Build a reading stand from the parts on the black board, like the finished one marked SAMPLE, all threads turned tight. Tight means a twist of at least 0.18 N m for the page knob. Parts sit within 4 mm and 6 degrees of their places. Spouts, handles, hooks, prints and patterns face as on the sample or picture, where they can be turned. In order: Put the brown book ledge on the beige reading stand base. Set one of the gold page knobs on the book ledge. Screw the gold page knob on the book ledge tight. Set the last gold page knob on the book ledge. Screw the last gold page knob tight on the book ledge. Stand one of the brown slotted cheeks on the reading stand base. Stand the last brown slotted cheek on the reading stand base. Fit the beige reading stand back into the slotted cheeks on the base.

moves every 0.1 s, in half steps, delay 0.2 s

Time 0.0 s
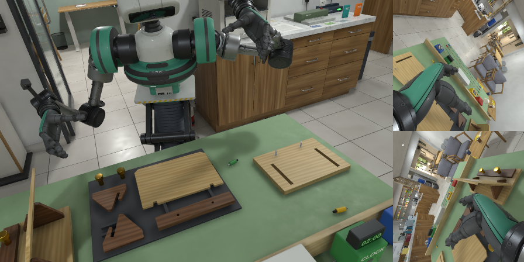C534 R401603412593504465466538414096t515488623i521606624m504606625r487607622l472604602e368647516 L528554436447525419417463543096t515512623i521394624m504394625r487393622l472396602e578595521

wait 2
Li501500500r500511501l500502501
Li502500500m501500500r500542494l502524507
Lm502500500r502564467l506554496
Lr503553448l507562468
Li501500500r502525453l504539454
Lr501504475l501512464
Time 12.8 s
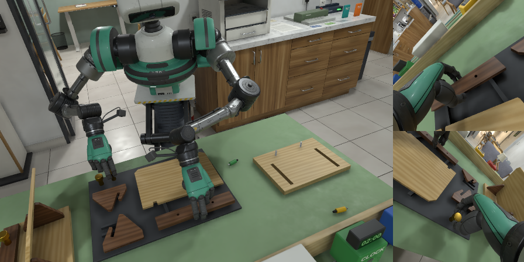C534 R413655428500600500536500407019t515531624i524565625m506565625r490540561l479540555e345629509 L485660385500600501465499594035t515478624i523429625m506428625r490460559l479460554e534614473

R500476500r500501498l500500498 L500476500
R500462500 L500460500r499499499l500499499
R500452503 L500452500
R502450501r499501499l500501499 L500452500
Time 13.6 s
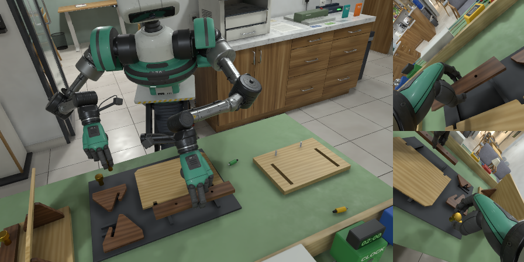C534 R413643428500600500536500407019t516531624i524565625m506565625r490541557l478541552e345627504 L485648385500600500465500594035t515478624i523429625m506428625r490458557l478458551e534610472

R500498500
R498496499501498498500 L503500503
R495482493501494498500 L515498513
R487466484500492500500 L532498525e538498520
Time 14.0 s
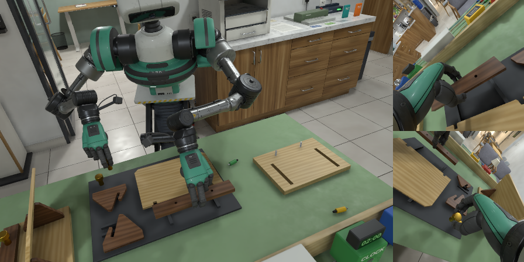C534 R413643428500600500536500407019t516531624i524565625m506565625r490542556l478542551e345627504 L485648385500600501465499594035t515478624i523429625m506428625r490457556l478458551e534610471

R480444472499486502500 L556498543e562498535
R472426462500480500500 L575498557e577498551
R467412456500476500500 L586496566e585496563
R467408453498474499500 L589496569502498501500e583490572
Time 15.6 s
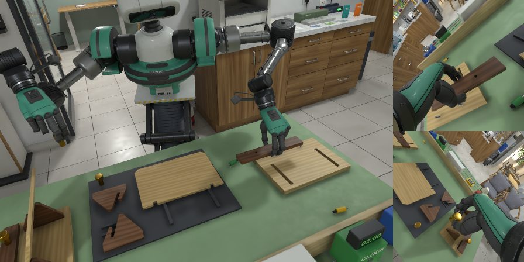C534 R396599405500600500572500430019t516531624i524565625m506565625r490542556l478542551e351604478 L552646435499600500464499593035t515478624i523429625m506428625r490457556l478458551e580578531

L572504554501500498500
L553514540
L530524523
L513526509
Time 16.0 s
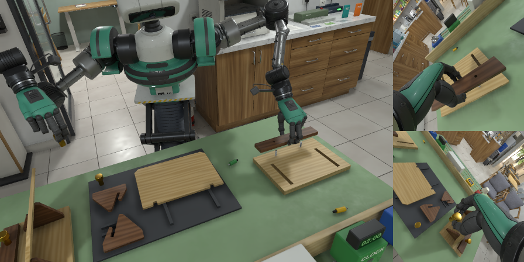C534 R396599405500600500572500430019t516531624i524565625m506565625r490542556l478542551e351605478 L568646447499600501464499593035t515478624i523429625m506428625r490457556l478458551e576562545

L502518501
hold
hold
hold
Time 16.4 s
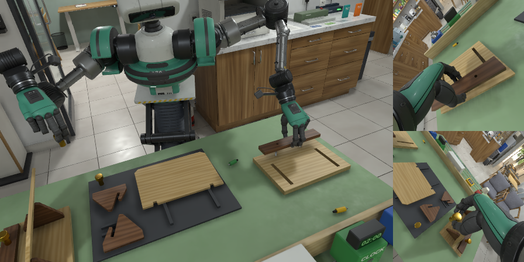C534 R396599405500600500572500430019t516531624i524565625m506565625r490542556l478542551e351605478 L571651449499600501463499593035t515478624i523429625m506428625r490457556l478458551e576561546

Rm499490496r500501499
L500500500
L500504500498500499500
L498510499
L497512497
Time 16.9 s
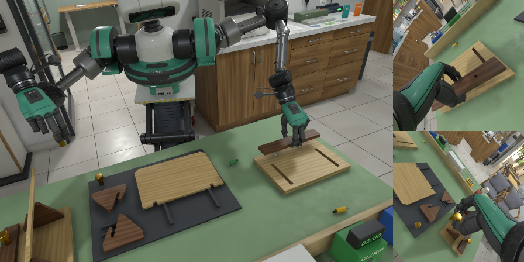C534 R396599405500600500572500430019t516531624i524565625m505565625r490543556l478542551e351605478 L571651449500600501463499593035t515478624i523429625m506428625r490457556l478458551e576561546

L498510499498498499500
L500506500
hold
Lt500481496m500509497
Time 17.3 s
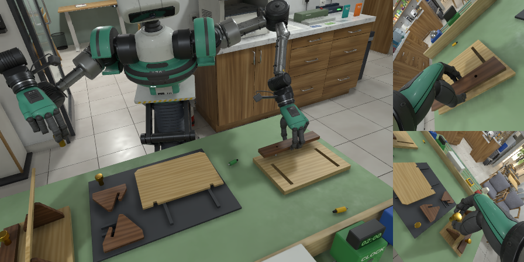C534 R396599405500600500572500430019t516531624i524565625m505565625r490543556l478542551e351605478 L571653449500600500463500593035t515478624i523429625m506428625r490457556l478458551e577563545

hold
hold
hold
L499500502
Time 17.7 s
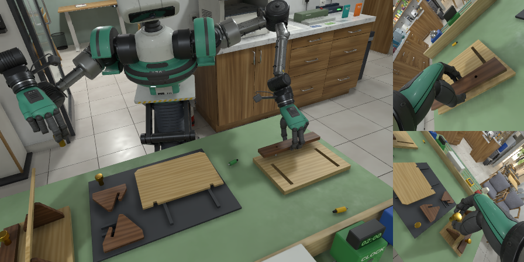C534 R396599405500600500572500430019t516531624i524565625m505565625r490543556l478542551e351605478 L571654449501600500463500593035t514478624i523429625m506428625r490457556l478458551e577563545

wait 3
L500498500502498501500
L498498499502496501500
hold
Rt500518494 Lt503481495
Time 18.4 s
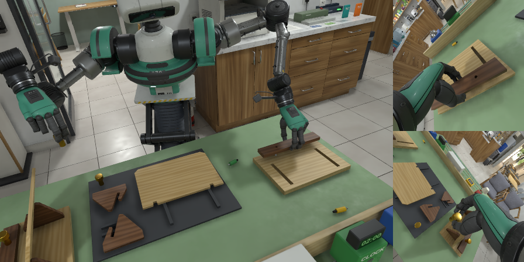C534 R396599405500600500572500430019t516531624i524565625m505565625r490543556l478542551e351605478 L571654449500600500462500593035t514478624i523429625m506428625r490457556l478458551e577563545

hold
L500498503
hold
L502502501
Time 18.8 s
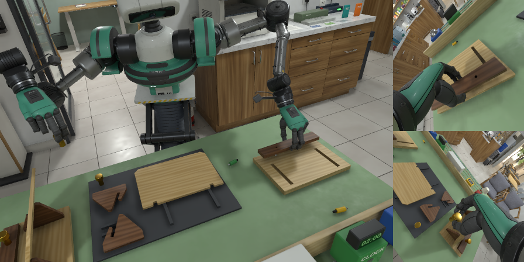C534 R396599405500600500572500430019t515531624i524565625m505565625r490543556l478542551e351605478 L571654449500600500461500592035t514478624i523429625m506428625r490457556l478458551e577564544

L500506500
L500508500
L502506501
hold
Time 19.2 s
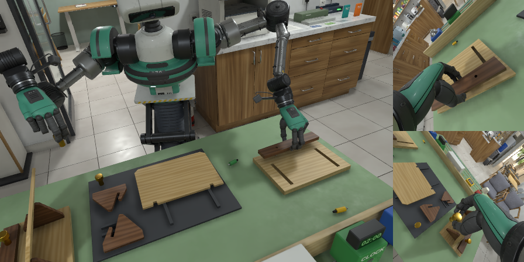C534 R396599405500600500572500430019t515531624i524565625m505565625r490543556l478542551e351605478 L571654449500600500461500592035t515478624i523429625m506428625r490457556l478458551e577564544

hold
hold
hold
L500506500
L500514500
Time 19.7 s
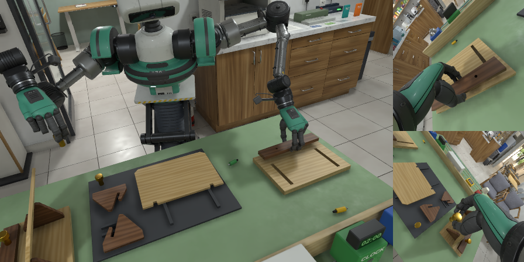C534 R396599405500600500572500430019t515531624i524565625m505565625r490543556l478542551e351605478 L571655449500600500461500592035t515478624i523429625m506428625r490457556l478458551e577564544

L499516502
L497516500
L500514500
L500510500
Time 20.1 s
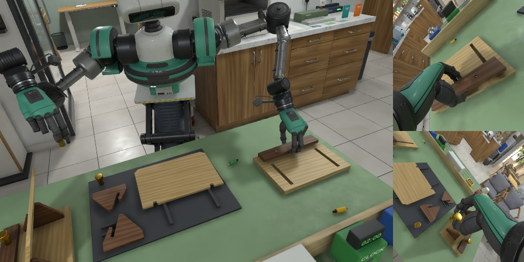C534 R396599405500600500572500430019t515531624i524565625m505565625r490543556l478542551e351605478 L571658449500600500461500592035t515478624i523429625m506428625r490457556l478458551e577565543

hold
hold
Lt501486497i499507499m500507498
Lt500495499i500502499m500502499
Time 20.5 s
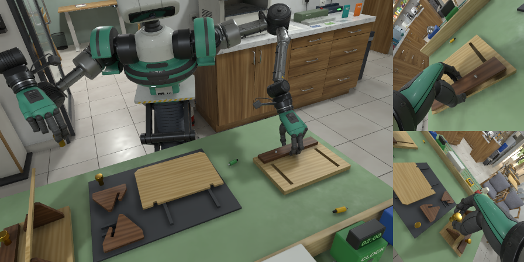C534 R396599405500600500572500430019t515531624i524565625m505565625r490543556l478542551e351605478 L571660449500600500461500592035t515479624i523429625m506428625r490457556l478458551e578566542

Lt500501500i500499500m500499500
L500498500t500501500
L500498500t500501500i500498500m500498500
Rt502518494 L500496500t500502500i500497500m500497500
L500486500t500505500i500494500m500494500r500501501l500501501
L500474500t500507500i500493500m500493500r500501502
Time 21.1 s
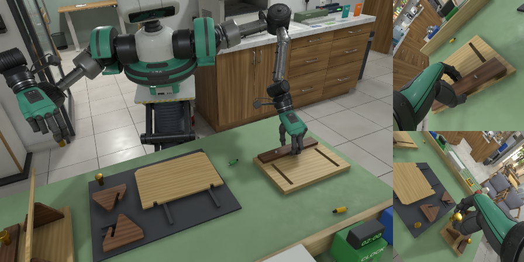C534 R396599405500600500572500430019t515531624i524565625m505565625r490543556l478542551e351605478 L571660449500600500461500592039t515481624i523427625m506426625r490457556l478458551e578566542

L500462500r500502506l501502505
L499454502r500501504l500501503
L500458500r500502507l501502506
L500470500r500501505
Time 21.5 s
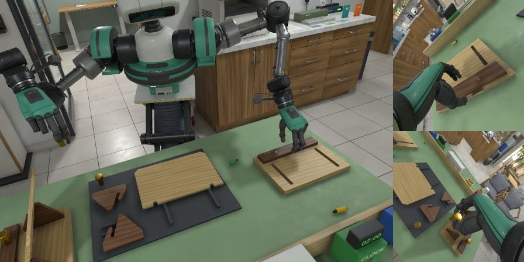C534 R396599405500600500572500430019t515531624i524565625m505565625r490543556l478542551e351605478 L571654449500600500461500592053t514487624i523420625m507419625r490458559l478460554e577564544

L502486501l501501504
Lr500500502
hold
hold
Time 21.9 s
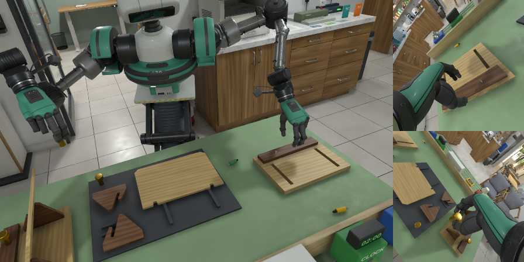C534 R396599405500600500572500430019t515531624i524565625m505565625r490543556l478542551e351605478 L571649449500600500461500592054t514488624i523419625m507419625r490460565l479461559e576561546

L497500500500502500500
L493502496502504501500
L485506490503510500500
L478510483504516498500e509526484
L467514477505522497500e511536478
L452518469508530497500e513544466
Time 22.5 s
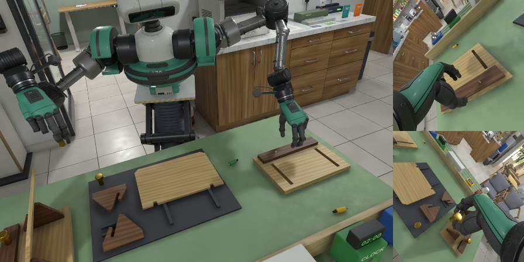C534 R396599405500600500572500430019t515531624i524565625m505565625r490543556l478542551e351605478 L569649448500600501464499593054t514488624i523419625m507419625r490460566l479461559e576562545

L441520465510538495500e512550455
Rm501489495 L429520460510544495500e512556452
L417518455507550495500e509564444
L403516453507558495500
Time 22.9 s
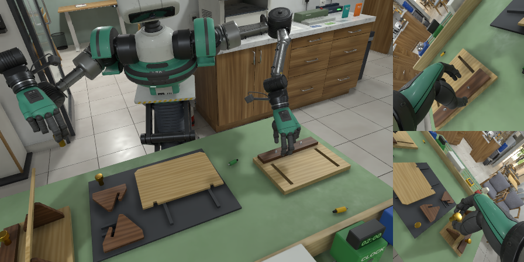C534 R396599405500600500572500430019t515531624i524565625m505565625r490543556l478542551e351605478 L562652443503600506481495598054t514488624i523419625m507419625r490460566l479461559e579571538

R500500500501498498500 L390512453505564497500
L379504453503570497500
R500498500500500500500 L371498457500576497500
L362492460496580499500
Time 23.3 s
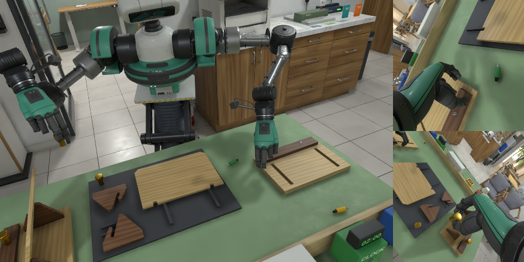C534 R396599405500600500572500431019t515531624i524565625m507565625r490543556l478542551e351604478 L540656433510599509526489596054t514488624i523419625m507419625r490460566l479461559e579585525

L356482465492582501500e459570417
R499500502 L352474472486586501500e449566419
L350466481483586504500e442558421
L350456490479586506500e434548424
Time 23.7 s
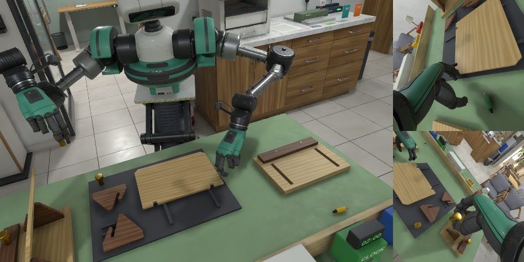C534 R396599405500600500572500431019t515531624i524565625m507565625r490543556l478542551e351604478 L515655425514599501569489572054t514488624i523419625m507419625r490460566l479461559e573600507

L354452498477584509500e430542429
L361446504474580512500e429534436
L370446512473576513500e428530443
L379444517473570513500e428522451
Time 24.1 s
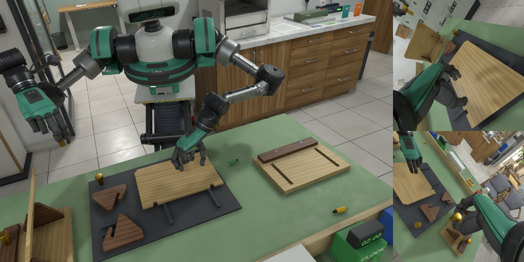C534 R396599405500600500572500431019t515531624i524565625m507565625r490543556l478542551e351604478 L479646421503598479600499510054t514488624i523419625m507419625r490460566l479461559e559611491

L392446521474564515500e432516457
L408448524477556514500e439512466
L424456524478546513500e447510473
L438462520481538513500e457506479
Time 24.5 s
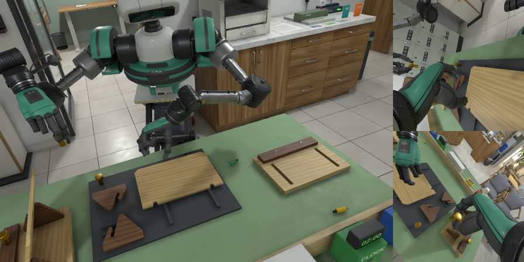C534 R396599405500600500572500431019t515531624i524565625m507565625r490543556l478542551e351604478 L452634424478591465591506458054t514488624i523419625m507419625r490460566l479461559e543615480

L453472518487528509500e468504485
L471480512492518506500e478502492
L486490507496508505500
hold
